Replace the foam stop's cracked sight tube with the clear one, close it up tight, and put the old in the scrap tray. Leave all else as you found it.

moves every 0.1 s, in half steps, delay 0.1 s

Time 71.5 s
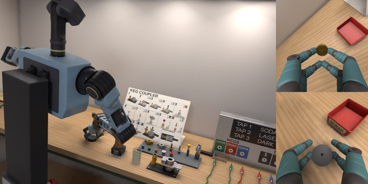C519 R448716638472576558590500544046t519469631i519531631m481533631r481467631e495654539 L415682679524582552554533422023t519519630i519481630m481494626r481505626e331608639

hold
Rr500513498
Rm500487498
Rt500494500i500507500m500493499r500507499
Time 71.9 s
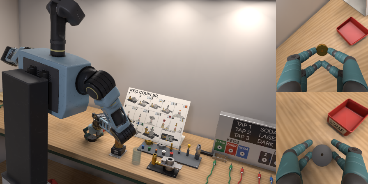C519 R448716638472576558590500544046t519469631i519531631m481533631r481467631e495654539 L415682679524582552554533422023t519519630i519481630m481494626r481505626e331608639

Rt500486500i500514500m500502500r500497500
Rm500505500r500495500
Rm500506500r500493500
Rm500508500r500492500
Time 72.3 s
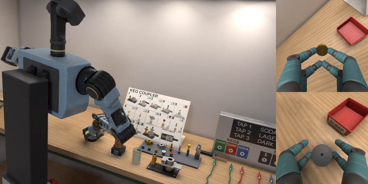C519 R448717638472577558590500544070t519457631i519542631m481535631r481465631e495655539 L415682679524582552554533422023t519519630i519481630m481494626r481505626e331608639

Rm500508500r500492500
Rm500508500r500492500
Rm500505500r500493500
hold
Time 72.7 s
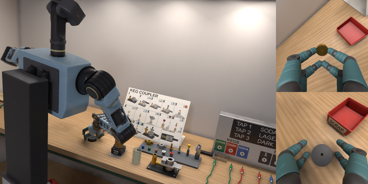C519 R448717638472577558590500544073t519455631i519544631m481544631r481455631e495655538 L415682679524582552554533422023t519519630i519481630m481494626r481505626e331608639

Rm500501500
Rr500501500
hold
hold
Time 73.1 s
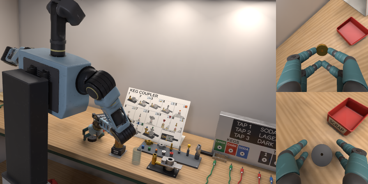C519 R448717638472577558590500544073t519455631i519545631m481545631r481454631e495655538 L415682679524582552554533422023t519519630i519481630m481494626r481505626e331608639

R500470497
R502438496t500505500i500496500m500495500r500505500
R508400491
R520376483500498500500t500500499i500499500m500499500r500501500
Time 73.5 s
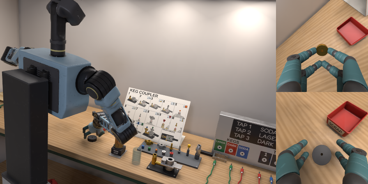C519 R448712638472577558590500544070t519457631i519543631m481543631r481456631e496654538 L415682679524582552554533422023t519519630i519481630m481494626r481505626e331608639

R541368465500494500500t500504500i500493500m500494500r500507500
R562374449500490500500t500501500i500499500m500499500r500501500e579464459
R585392433500488500500t500507500i500492500m500491500r500509500e588456438
R601410421500486500500t500500501i500501500m500501500r500499500e590446424
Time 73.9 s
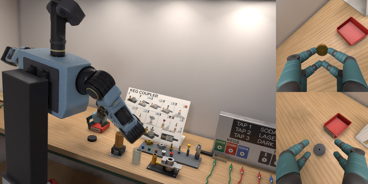C519 R454693633470577557589500546063t519460631i519539631m481540631r481460631e505650535 L415682679524582552554533422023t519519630i519481630m481494626r481505626e331608639

R610424414500484500500t500499500m500501500r500499500e591436411
R615430410500482500500e585426403
R619434408498482501500
R615442410498484501500
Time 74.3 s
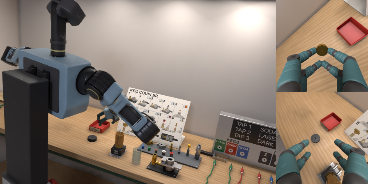C519 R471681621466577555585499553063t519460631i519540631m481539631r481460631e519642522 L415682679524582552554533422023t519519630i519481630m481494626r481505626e331608639

R604480419498486501500
R585522433500488500500
R558560455
R533578474t500506500i500494500m500494500r500506500
